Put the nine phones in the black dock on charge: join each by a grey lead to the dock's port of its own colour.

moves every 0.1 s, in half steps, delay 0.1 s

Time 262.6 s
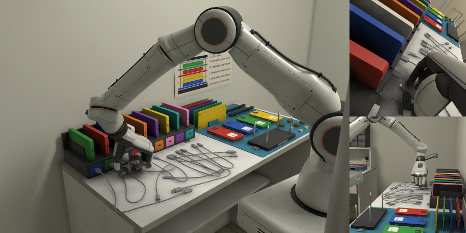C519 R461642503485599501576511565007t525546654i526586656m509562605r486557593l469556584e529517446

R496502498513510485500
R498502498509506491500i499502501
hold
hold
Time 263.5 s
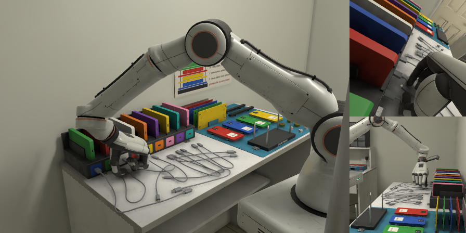C519 R460642503496599509580498560005t524548655i525587657m509561605r486557594l469556584e522525445

Rt500502500i500495500
Rt500502500i500495500
Rt500503500i500495500
R502502498t500499500i500498500
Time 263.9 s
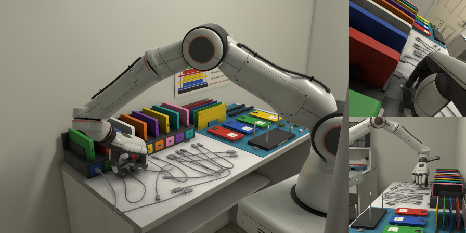C519 R460643504498599511582496558000t524551655i526582657m509561605r486557594l469556584e521527445

R502504498t501502499i501497499m500500499
Rt501504498i501495498m500500496r500500497l501500497
Rm500499495r500500496l501501496
Rt501505498i501495498m500500495r500500496
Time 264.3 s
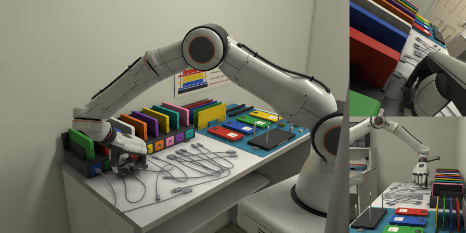C519 R460643504498599511582496557000t524552655i526581657m509561604r486557593l470556584e521527445

Rm500500495r500500496l501501496
Rt501506498i501495498m500500496r500500496
Rt501506497i501494497m500501497r500501497l500501497
Rt501507497m500501500l500500499
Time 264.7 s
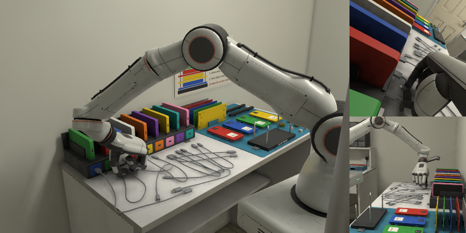C519 R460643503498599511582496557000t524552655i526580656m509561597r486557587l470557578e521527445

R502498498i501493497r499501500l500500501
R504492494t501508497i501492497m500500502r499501501
R509486487500498500500t501508496
R514480479500496500500t501509496i501491496
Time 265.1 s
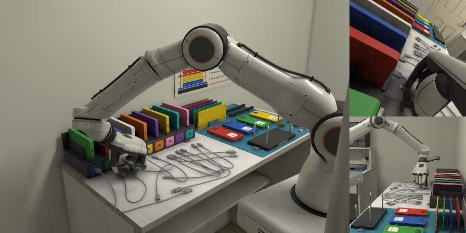C519 R460642503498599510582496558000t524552655i526580656m509562597r486558587l469557578e521526444

R517476469500494500500t502510495i502490495
R519474463500492500500
R519474465500494500500t502512494i502489494m500500499r500500499
R516476471500494500500
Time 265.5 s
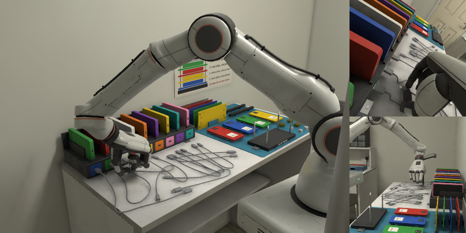C519 R463638497497599510579496561000t524552655i527579657m509562598r486558587l469557579e525519441

R511486483
Rt503513493i502488493l501500499
R502498500
Rt503515493i502487493m500500499r500501499
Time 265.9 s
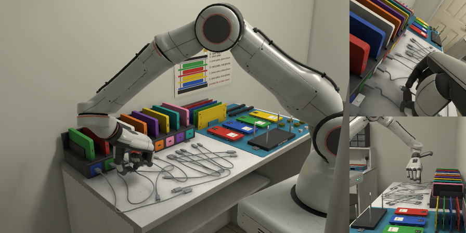C519 R465635493496599511577496563000t524552655i527579657m509562597r486558586l470557578e528515438

Ri502486493m499495503
Rm499501509
Ri502486492m499501510
Rm500501509
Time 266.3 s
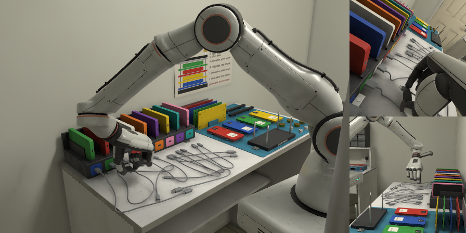C519 R465635493497599510577496563000t524552655i527579657m509559601r486559586l470557578e527515438

Rm500498506
Rm500498506
Rm500498506
Rm500499506
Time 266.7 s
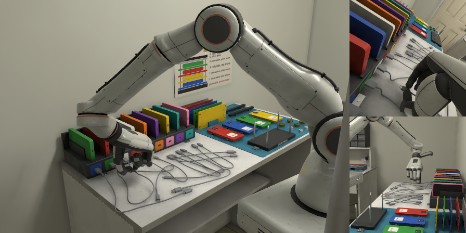C519 R465635493497599510577496563000t524552655i526579657m509558610r486559586l470557578e527515438

hold
hold
R502492498
R502484498498500502500
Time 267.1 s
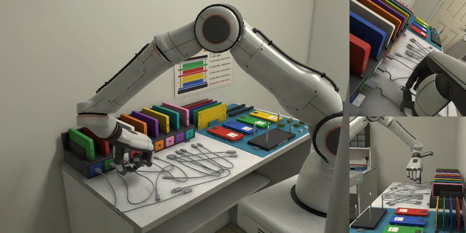C519 R465635493497599510577496563000t524552655i526579657m509557616r486559586l470557578e527515438

R502478500493500509500
R502478500489498517500
R502474498484498525500
R500472496481498531500
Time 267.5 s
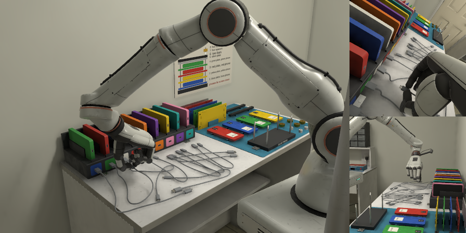C519 R465632493490599506577504564000t524552655i526579657m509557616r486559586l470557578e532511439

R498470496479498532500
R496472494479498532500
R493474491479498532500
R493476491481498531500
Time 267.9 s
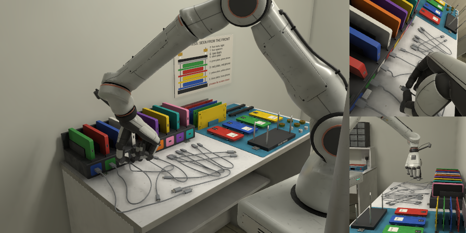C519 R462626491468594492572530562000t524552655i526579657m509557616r486559586l470557578e544501439

R491478489479498532500
R491480489479498532500
R489480489479500532500
R487480487479502532500
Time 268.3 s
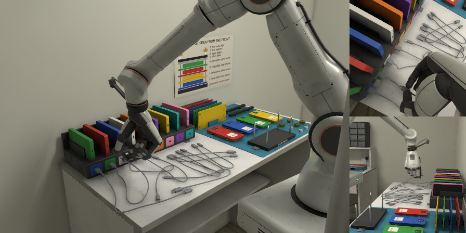C519 R459621488447582478561555557000t524552655i526579657m509557616r486559586l470557578e553495440

R487482487477502530500
R487486487477502530500
R487486489477502530500
R487488489476502530500
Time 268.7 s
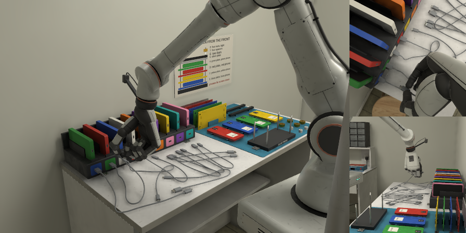C519 R454617485430564468547575546000t524552655i526579657m509557616r486559586l470557578e559493441

R487490489476504530500
R487492489476504528500
R491494491474504528500
R491496493474504528500
